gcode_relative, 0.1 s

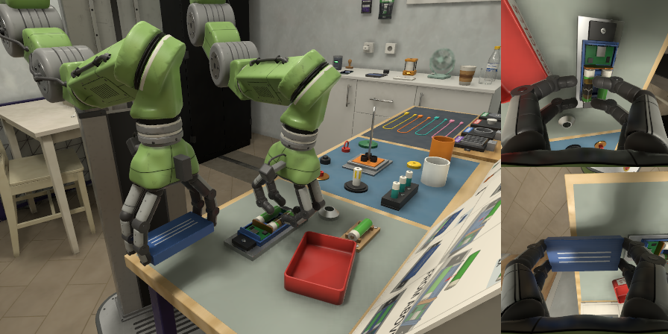R 521 -76 86, 0 0 -100, -30 95 0, 106, tips 18 -61 148, 18 60 147, -18 60 147, -18 -61 147. L 516 133 46, -16 -6 -98, -93 -33 17, 19, tips 18 17 131, 18 -17 130, -18 -17 130, -18 17 130. Base. Camera 972 -197 386, -80 46 -40, 50 86 -2

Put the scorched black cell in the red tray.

T1 G91 G1 X0.0 Y0.0 Z0.0 A0.0 B0.0 C0.0 S90.8
T2 G91 G1 X-1.7 Y0.7 Z-7.7 A0.0 B-0.1 C-0.1 S19.1
